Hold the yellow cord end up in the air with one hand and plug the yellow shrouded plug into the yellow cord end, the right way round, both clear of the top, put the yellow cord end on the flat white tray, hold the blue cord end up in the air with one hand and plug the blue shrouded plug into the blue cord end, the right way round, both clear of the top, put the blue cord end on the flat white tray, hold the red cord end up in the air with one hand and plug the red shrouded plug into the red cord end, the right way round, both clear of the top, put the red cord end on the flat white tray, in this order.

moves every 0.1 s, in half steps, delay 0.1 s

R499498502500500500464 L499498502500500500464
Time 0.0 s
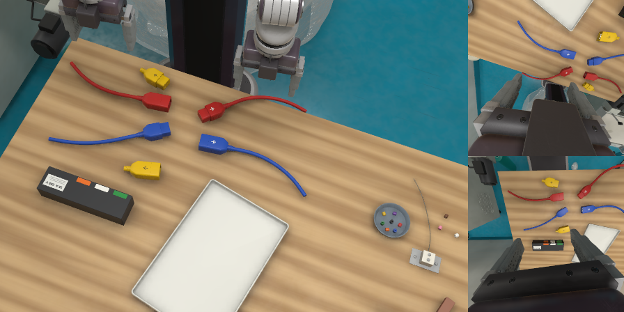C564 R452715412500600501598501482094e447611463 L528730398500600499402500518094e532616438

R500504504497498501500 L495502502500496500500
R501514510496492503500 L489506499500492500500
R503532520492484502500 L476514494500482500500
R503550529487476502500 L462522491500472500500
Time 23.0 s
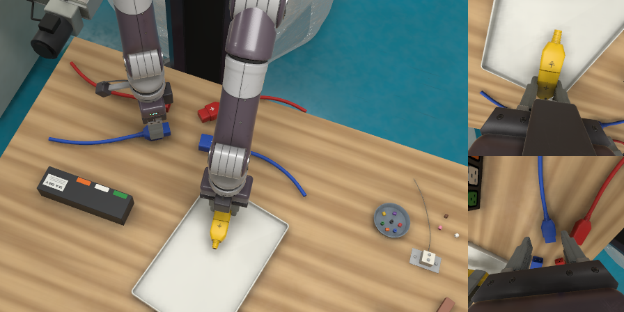C564 R471775403500600500474500597059e464652427 L511780354500600498402501521033e520675405

L502514501504500497500
L502522501
L502526501
L499522502
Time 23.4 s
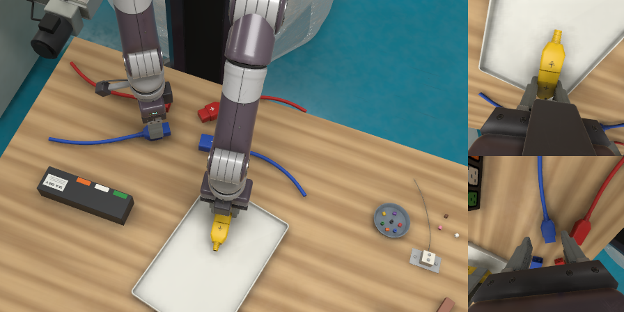C564 R470775403500600500474500597059e464652427 L512784354502600500402501521033e521681405

L498514504
L498508504
L499504502
L499502502
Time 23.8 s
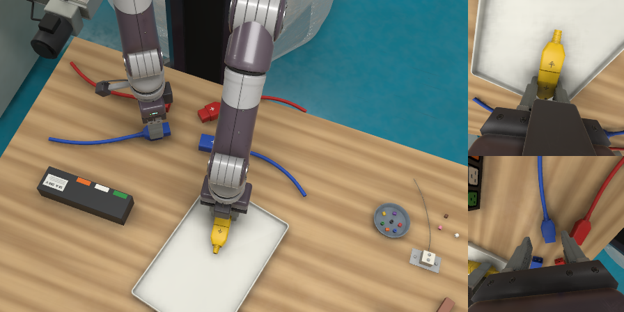C564 R470775403500600500474500597059e464652427 L511787354501600500402501521033e520684405

hold
hold
L499498502500500500500
hold
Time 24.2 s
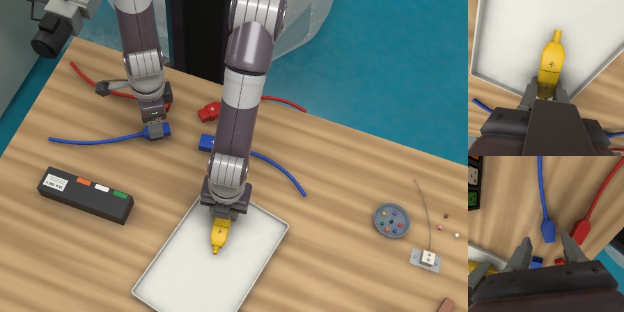C564 R470775403500600500474500597059e464652427 L511788354501600499402501521033e521684405

hold
hold
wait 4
L499496502500500500519
L499498502
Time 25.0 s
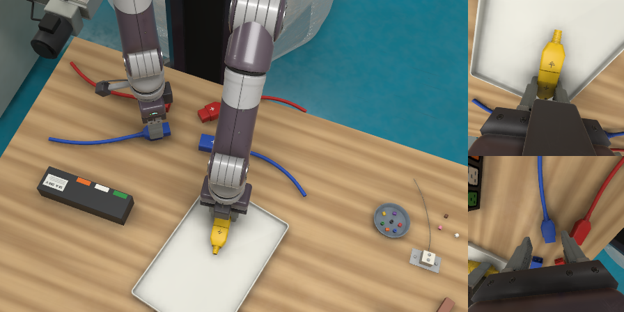C564 R470775403500600500474500597059e464652427 L511787353501600500402501521035e521684405

hold
hold
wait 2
L500486504501500498500
L502472505
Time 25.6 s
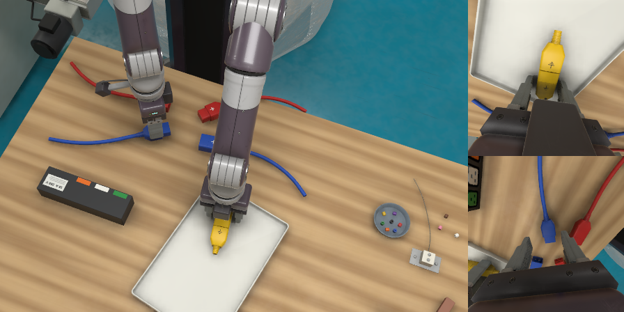C564 R470775403500600500474500597059e464652427 L511787353501600500402501521052e520683405

L500450504500502500500
L499436506500504500500
L500440513501512503500
L499458522500520504506
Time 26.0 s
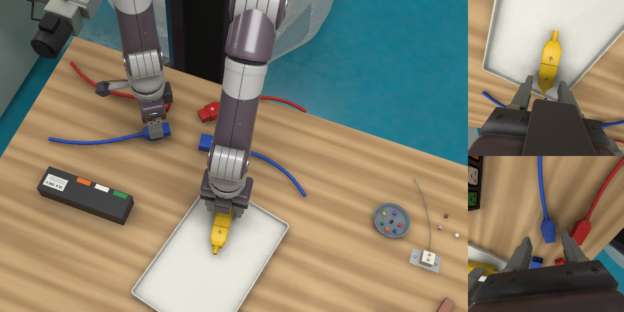C564 R470775403500600500474500597059e464652427 L511777354501600499403501524052e521671405

L498480529498528504500
L497494535497534505500
L496498537499538506500
L497498535499538506500
